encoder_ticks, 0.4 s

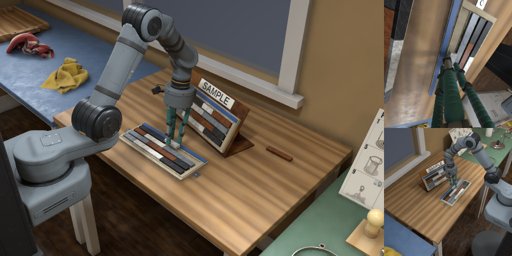R joints 16 -22 34 108 -15 57 19, 515 -15 46, -18 -1 -98, -49 -87 10, 29. Torso joints 742. Base. Camera -255 -853 875, 59 57 -57, 70 -71 1
2235,1802,2433,3279,1883,2692,2270,29,742,0,0,2048

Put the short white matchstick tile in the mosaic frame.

2234,1799,2445,3285,1895,2665,2274,19,742,0,0,2048
